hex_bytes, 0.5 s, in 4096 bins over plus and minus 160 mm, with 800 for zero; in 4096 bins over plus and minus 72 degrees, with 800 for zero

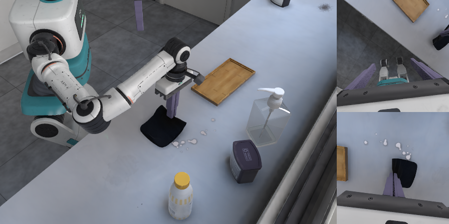R 10 762 664, -6 100 -5, -67 -8 -74, 3. L -111 574 979, 0 100 0, 12 0 -99, 128. Camera 816, 0 75 66, 100 0 0

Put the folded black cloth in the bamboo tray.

8633E77B87FF7FD854FFD8007FF800800800800000
